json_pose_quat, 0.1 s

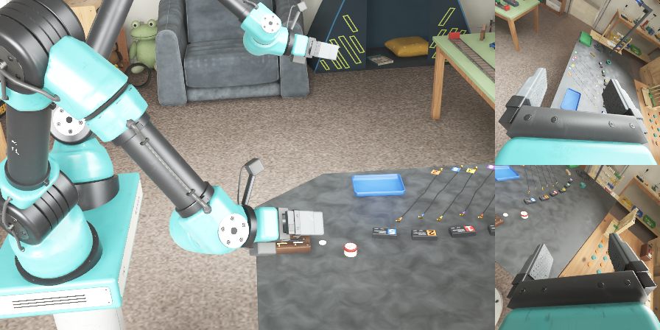R 520 -374 300, 86 37 -34, 50 -68 53, 94. L 694 332 388, 95 4 -29, 11 -97 21, 94. Camera 425 -1256 891, 2 89 -46, 100 -5 -7
{"right": {"position": [0.520, -0.374, 0.300], "rotation": [0.058, 0.719, 0.395, 0.570], "gripper": 0.094}, "left": {"position": [0.694, 0.332, 0.388], "rotation": [0.053, 0.797, 0.108, 0.592], "gripper": 0.094}}

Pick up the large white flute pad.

{"right": {"position": [0.526, -0.372, 0.298], "rotation": [0.054, 0.723, 0.391, 0.567]}}
